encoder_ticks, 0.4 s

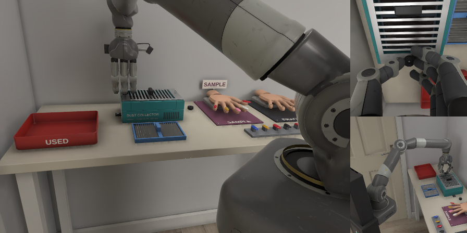R joints -19 56 -58 68 18 94 157, 727 -119 109, 0 0 -100, -78 63 0, 19, tips 0 -20 175, 30 13 175, 0 22 178, -30 14 175. Torso joints 634. Base. Camera 31 415 347, 60 -71 -37, -75 -66 6
1832,2690,1389,2818,2254,3114,3829,19,0,-20,175,30,13,175,0,22,178,-30,14,175,634,0,0,2048

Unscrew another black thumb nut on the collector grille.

1882,2640,1515,2815,2165,3066,3409,4,0,-9,171,30,12,176,0,12,175,-30,14,175,634,0,0,2048
